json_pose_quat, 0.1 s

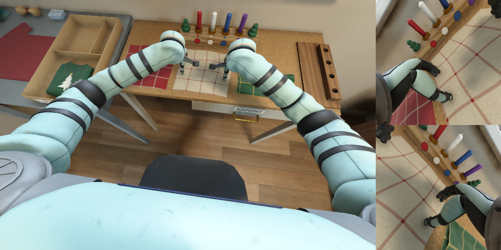R 591 -92 774, 0 0 -100, 100 -6 0, 57, tips 13 5 105, 18 74 105, 3 74 105. L 603 96 774, 0 0 -100, -100 0 0, 56, tips 13 -5 105, 17 -74 105, 3 -74 105. Base. Head 7 59. Camera 167 9 1259, 31 6 -95, 12 -99 -3
{"right": {"position": [0.591, -0.092, 0.774], "rotation": [0.002, 0.728, 0.686, -0.001], "gripper": 0.057, "thumb": [0.013, 0.005, 0.105], "index": [0.018, 0.074, 0.105], "middle": [0.003, 0.074, 0.105]}, "left": {"position": [0.603, 0.096, 0.774], "rotation": [0.002, -0.707, 0.708, 0.001], "gripper": 0.056, "thumb": [0.013, -0.005, 0.105], "index": [0.017, -0.074, 0.105], "middle": [0.003, -0.074, 0.105]}, "base": [0.000, 0.000, 0.000], "head": [0.127, 1.033]}

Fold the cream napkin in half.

{"right": {"position": [0.591, -0.092, 0.771]}, "left": {"position": [0.603, 0.096, 0.772], "index": [0.017, -0.073, 0.105], "middle": [0.003, -0.073, 0.105]}}
